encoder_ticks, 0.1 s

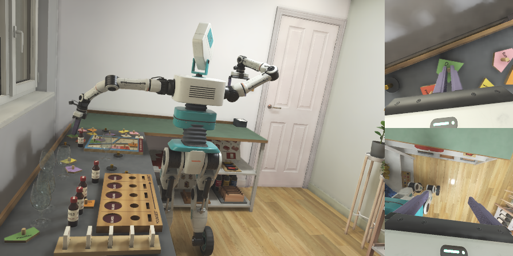R joints 17 124 12 115 -47 101 -152, 282 -373 423, 0 0 -100, 0 -100 0, 128. L joints 88 95 -123 62 -83 50 -134, 252 790 34, 6 24 -97, 98 -22 0, 11. Torso joints 375. Base. Camera -1830 495 614, 94 -25 -22, -22 -97 13
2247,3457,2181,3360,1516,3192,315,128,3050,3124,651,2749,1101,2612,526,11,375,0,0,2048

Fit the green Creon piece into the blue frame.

2247,3456,2181,3360,1516,3192,315,128,3064,3147,712,2778,1030,2685,627,0,375,0,0,2048
